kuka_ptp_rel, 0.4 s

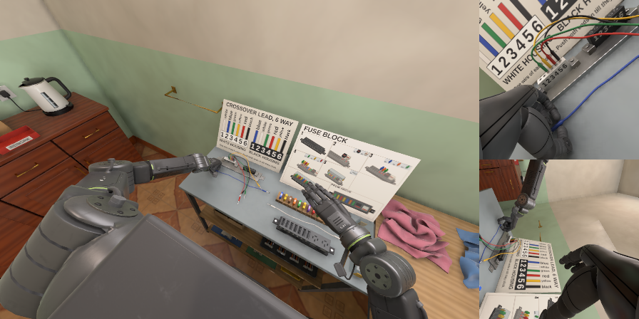R joints -10 25 -15 136 50 -41 -62, 417 -64 243, 73 27 -63, 11 86 49, 81, tips 13 -10 103, 18 89 104, 3 90 105, -11 90 102, -24 88 86. L joints 25 58 -58 80 32 -28 45, 500 386 -3, 0 0 -100, -100 -3 0, 4, tips 15 -27 90, 15 -51 91, 6 -36 62, -8 -34 55, -18 -33 50. Torso joints 834. Base. Head 29 50. Camera 119 38 699, 56 31 -77, 48 -88 0

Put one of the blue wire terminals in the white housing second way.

L: PTP_REL {A1 0.06, A2 -0.11, A3 -0.05, A4 -0.18, A5 0.06, A6 0.05, A7 -0.10}
L: GRIP(0.0)
L: SET_thumb({thumb_x 0.1, thumb_y -4.4, thumb_z -0.4})
L: SET_index({index_x 0.4, index_y 4.0, index_z -0.2})
